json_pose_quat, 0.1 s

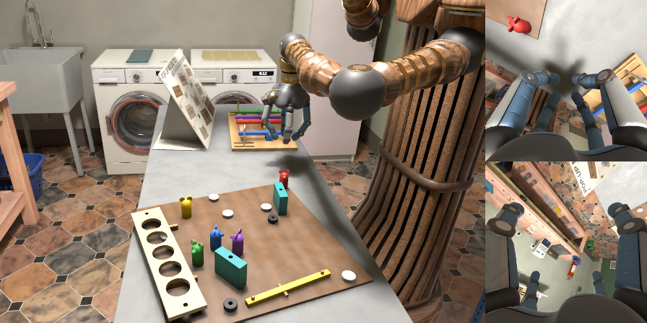R 774 -204 615, 57 3 -82, -1 100 3, 195, tips 0 -110 179, 109 0 179, 0 109 179, -109 0 179. L 467 17 118, 0 -1 -100, 97 -26 1, 40, tips 0 30 179, 30 0 179, 0 -30 179, -30 0 179. Base. Camera 897 1077 611, -23 -85 -46, -97 25 3
{"right": {"position": [0.774, -0.204, 0.615], "rotation": [0.300, 0.001, 0.954, 0.016], "gripper": 0.195, "thumb": [0.000, -0.110, 0.179], "index": [0.109, 0.000, 0.179], "middle": [0.000, 0.109, 0.179], "ring": [-0.109, 0.000, 0.179]}, "left": {"position": [0.467, 0.017, 0.118], "rotation": [0.004, 0.793, 0.609, -0.001], "gripper": 0.040, "thumb": [0.000, 0.030, 0.179], "index": [0.030, 0.000, 0.179], "middle": [0.000, -0.030, 0.179], "ring": [-0.030, 0.000, 0.179]}, "base": [0.000, 0.000, 0.000]}

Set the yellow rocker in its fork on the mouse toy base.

{"right": {"position": [0.773, -0.204, 0.614]}, "left": {"position": [0.484, 0.080, 0.117], "rotation": [-0.001, 0.745, 0.667, 0.002], "gripper": 0.041, "thumb": [0.000, 0.030, 0.178], "index": [0.030, 0.000, 0.178], "middle": [0.000, -0.030, 0.178], "ring": [-0.030, 0.000, 0.178]}}
